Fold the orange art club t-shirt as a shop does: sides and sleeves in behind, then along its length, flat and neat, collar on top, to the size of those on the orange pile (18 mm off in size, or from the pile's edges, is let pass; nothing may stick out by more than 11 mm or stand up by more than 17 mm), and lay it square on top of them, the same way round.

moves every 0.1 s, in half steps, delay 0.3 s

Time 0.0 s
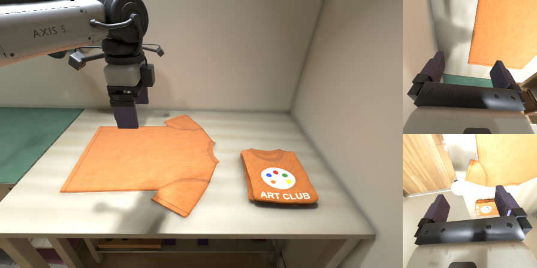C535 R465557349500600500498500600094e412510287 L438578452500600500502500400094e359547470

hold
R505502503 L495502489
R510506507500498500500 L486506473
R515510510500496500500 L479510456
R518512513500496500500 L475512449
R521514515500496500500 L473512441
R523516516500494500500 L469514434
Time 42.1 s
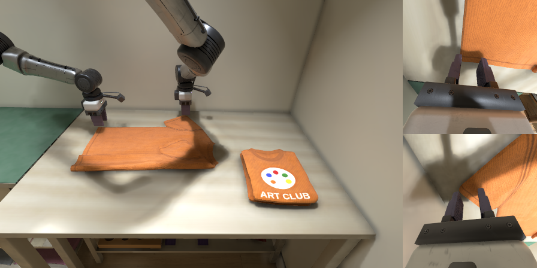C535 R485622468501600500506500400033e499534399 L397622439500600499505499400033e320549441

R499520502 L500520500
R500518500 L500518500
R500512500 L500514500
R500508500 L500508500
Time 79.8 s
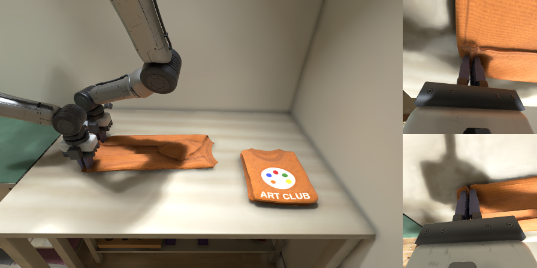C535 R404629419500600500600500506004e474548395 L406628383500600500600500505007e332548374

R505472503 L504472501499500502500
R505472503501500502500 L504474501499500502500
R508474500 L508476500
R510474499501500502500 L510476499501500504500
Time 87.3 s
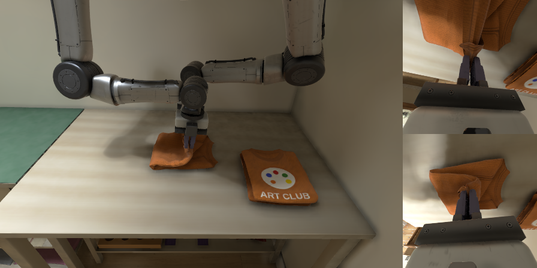C535 R491605421491600500599509505004e570540396 L492605385491600501599509506007e416556397

R521514509500500506500 L521516509499500504500
R522518510500500508500 L524518510498500507500
R522520510498500509500 L523518508498500509500
R521520509498500507500 L523518508500500508500
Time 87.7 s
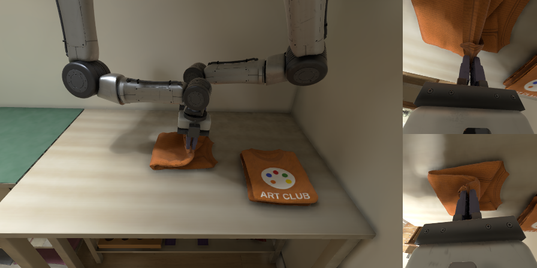C535 R493607423488599500599512505004e573539395 L495607386488599500599512506007e421557400

R519518507500500506500 L519520507500500506500
R516516506500500508500 L516518506498500507500
R513516502500500508500 L513516502498500507500
R513518501500500506500 L513516501500498506500
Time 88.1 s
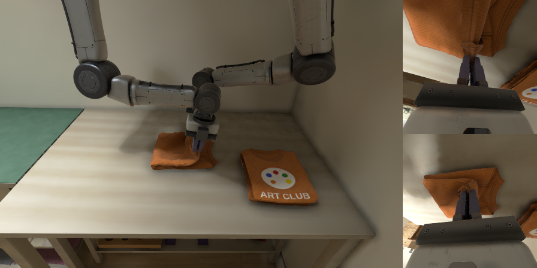C535 R498612424483598499598517505004e576537393 L500611388482598499598518506007e429557400

R508518500500500506500 L508516500500498506500
R507516502500500506500 L507516502500500506500
R509516502500500506500 L507518502500500506500
R508516500500500508500 L508518500500500506500
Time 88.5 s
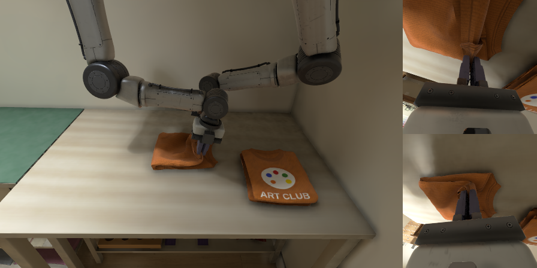C535 R501615425478597499597522505004e578537392 L503615389478597498597522506007e433557400

R506516498500500506500 L508516498500500506500e524498510
R506516500499500504500 L506514500500500506500e521500517
R503512503499500504500 L503512503e515500510
R502510499 L502510499499500502500
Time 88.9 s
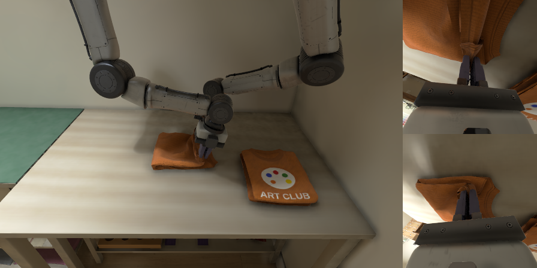C535 R502619425472596499596528505004e579537390 L505619389472596498596528506007e439556401

R499508498501500502500 L499508498
R500508500 L500506500
R498506501 L498506501
L498504501
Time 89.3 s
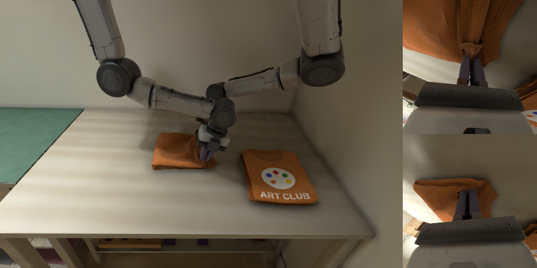C535 R503622425469595498595531505004e578537390 L505622389470595498595531506007e441556402

R498502499 L496502501
hold
L500500500501500502500
hold
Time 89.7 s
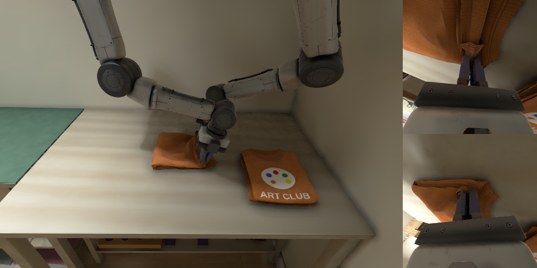C535 R503623425469595498595531505004e578538390 L505623389470595498595530506007e441556402

L500500500
hold
hold
R498494501 L499494498
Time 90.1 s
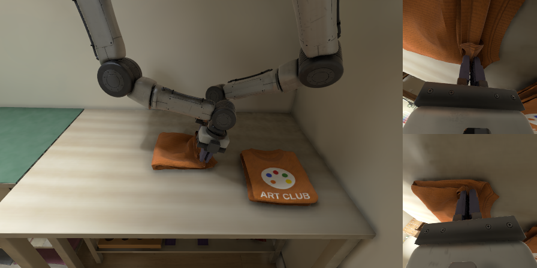C535 R503623425469595498595531505004e578538390 L505623389469595498595531506007e442556402

R498488501499500498500 L498488499499500498500
R496478501501500496500 L496480499501500496500
R494470502501500496500 L494470500501500496500
R492464500500500494500 L491462498501500496500
R492458500500500494500 L491458498500500494500
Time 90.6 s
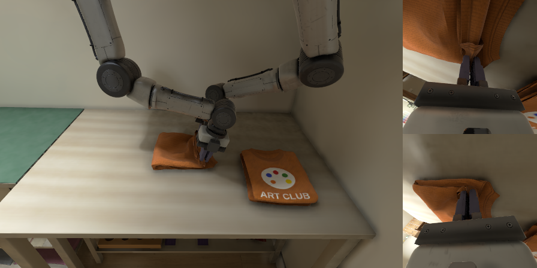C535 R503622425470595498595530505004e578538390 L505622389470595498595530506007e441556402

R489454499500500494500 L487456499500500494500
R489454499500500494500 L488456501500500494500e474504505
R487456499500498494500 L487456499501500496500e477504507
R485458500500498494500 L487458499501500496500
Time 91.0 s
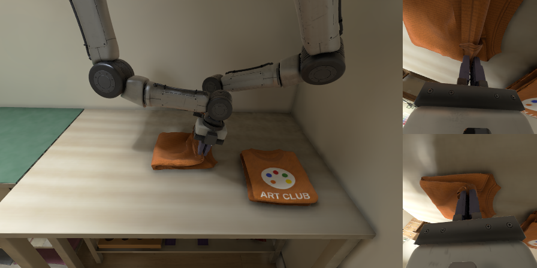C535 R501614425474596499596526505004e579536391 L503614389474597498596526506007e435557401

R483460499500500494500 L485460498500500494500
R479460500500500494500 L480462497500500494500
R473460499500500494500 L473460499501500496500
R471460500500500494500 L470460498500500494500
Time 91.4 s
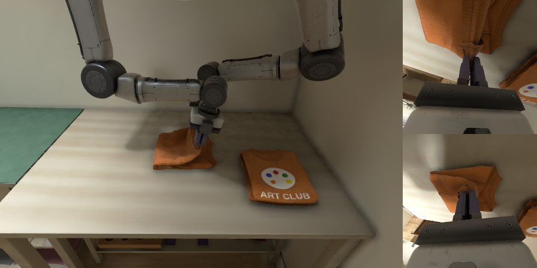C535 R498603425479598499598521506004e579534395 L500603389479598499598521506007e428558402

R466458499500500494500 L466460497500500494500
R462458498500500494500 L464460498500500494500
R460462497500500492500 L462462498500500494500
R460464497500500492500 L460464497500500494500e459496508
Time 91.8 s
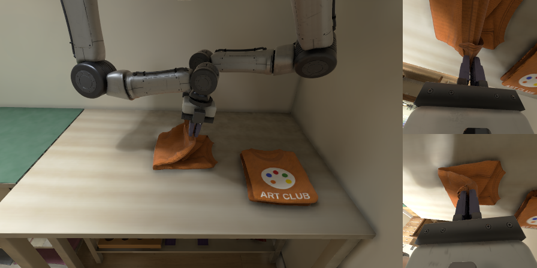C535 R492594425484599499599516506004e575534400 L494594388484599499599516505007e420557401

R460468497498500494500 L460468497501500496500
R460474499500500494500 L460474499501500496500
R460478497500500494500 L460478497500500494500
R455480496500500494500 L455480496500500494500
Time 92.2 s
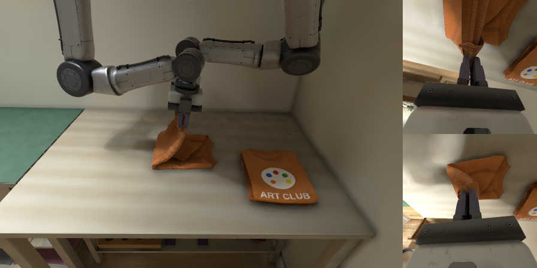C535 R483585424490599499599511506004e566535407 L485585388489599499599511506007e411557402

R453480497500500494500e444510516 L453480497500500494500
R451482497500500494500 L453482497500500492500
R451484497500500494500 L453484497500500492500
R454486499500500494500 L454488499500500494500e448482515
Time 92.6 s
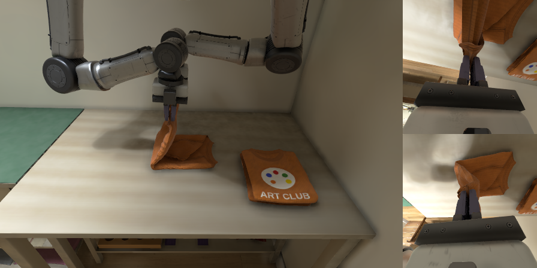C535 R474580424494600500600506506004e556537411 L476580387494600500600506506007e399554403

R460490497500500494500 L460492497501500496500e454484515
R464496498 L464494498e460484512
R466502497 L466500497e463484509
R470506498 L470506498e465484510
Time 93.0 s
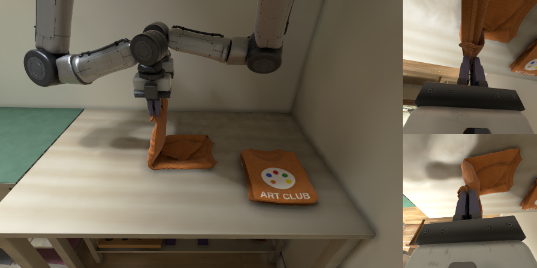C535 R463577423499600500600501506004e543538415 L465577387499600500600501505007e388550406

R470510498 L472512498e468484511
R473516499 L472516498e468484511
R475518499 L472518498e470486511
R477520498 L477520498
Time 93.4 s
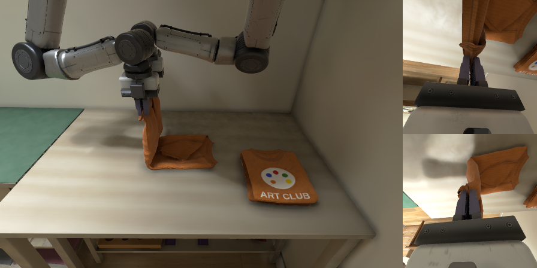C535 R457577423500600500600500506004e538538415 L459577386499600500600501506007e382548407

R479518498 L481520499
R483516499 L483518499499500498500
R489512499 L487512499
R494508500 L492508500
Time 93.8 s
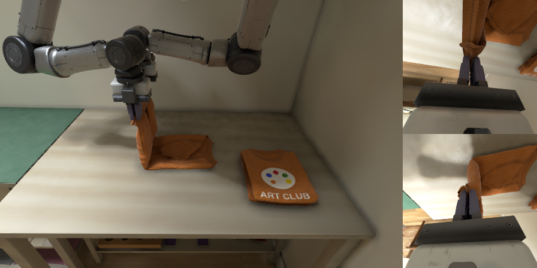C535 R450582422500600500600500506004e531540415 L453582386499600500600501505007e375544410

R496504501
hold
R500500500
hold
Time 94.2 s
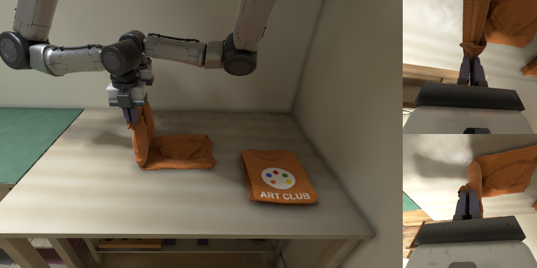C535 R448584422500600500600500506004e530540414 L450584386500600500600500505007e373542411

hold
hold
hold
hold
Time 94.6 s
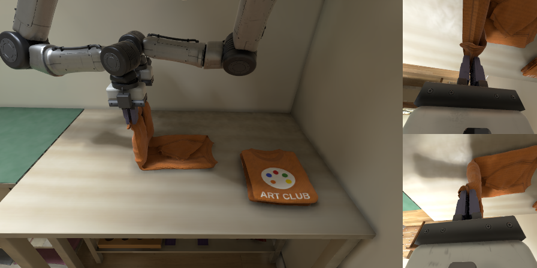C535 R448584422500600500600500506004e529540414 L450584386500600500600500505007e373542411

R504504501 L504504499
R508510500 L508510500501500502500
R515518500501500502500 L515518502
R521524500499500504500 L521524502499500502500
R528530502499500504500 L526528503499498504500
R530532502500500506500 L530532502500498506500
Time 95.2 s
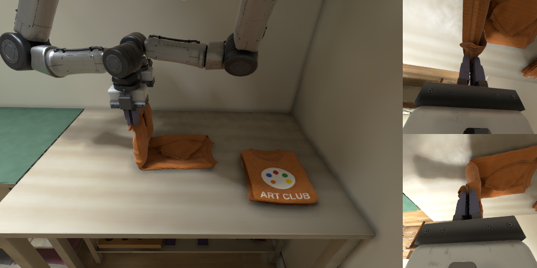C535 R450586422499600500600501506004e531541413 L452586386499600500600501505007e375544411

R532534501500502506500 L531534499500500506500e539520497
R532536501500502506500 L532534501499500504500e540520501
R532534501502500506500 L532534503499500504500
R530532502502500506500 L530530502500500506500
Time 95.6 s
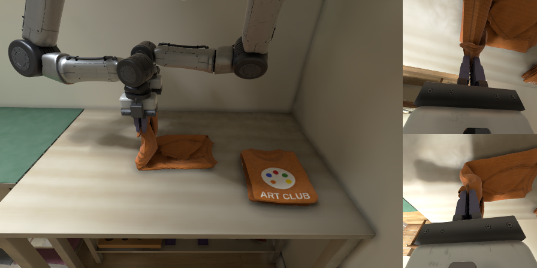C535 R455592422495600499600505506004e537541412 L457592386495600500600505506007e380547409

R530528502500500506500 L530528502
R528526502500500506500 L528526502499500504500
R528526502500500506500 L528526502500500506500
R530526502500500506500 L529524500500500506500
